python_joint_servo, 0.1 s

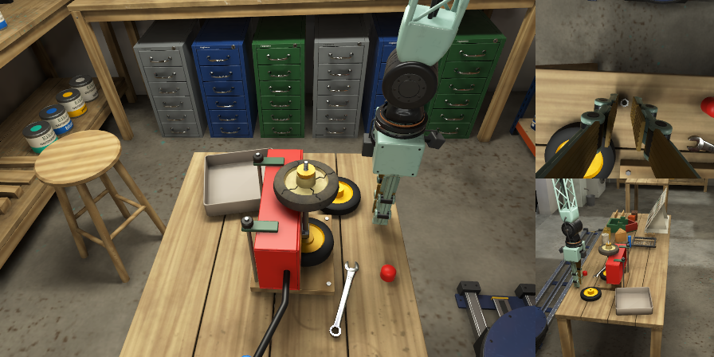R joints 15 45 128 -2 7 -8, 600 -156 801, 0 0 -100, 9 100 0, 22. Torso joints 144. Base. Camera 764 428 1453, 11 -72 -69, -99 -9 -7
arm.servo_j([0.265, 0.784, 2.239, -0.039, 0.117, -0.131])
arm.gripper.move(0.022)
torso.move(0.144)
base.move(0.000, 0.000, 0.000)

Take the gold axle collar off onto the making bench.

arm.servo_j([0.268, 0.730, 2.243, 0.048, 0.151, -0.158])
arm.gripper.move(0.027)
